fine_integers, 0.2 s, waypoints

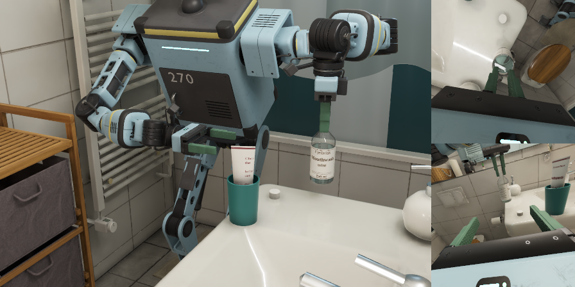R 418 259 98, -3 100 0, 100 3 0, 110. L 418 530 185, 1 0 -100, -97 -23 -1, 21. Camera 1528 844 569, -82 -45 -35, -47 88 -2
41780,25896,9828,-11811,-12228,-11918,11000,41795,52986,18465,-24630,19418,-72,2081

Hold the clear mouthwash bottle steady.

41772,25870,9820,-11813,-12226,-11918,11000,41833,48389,18665,-24653,19423,-97,11
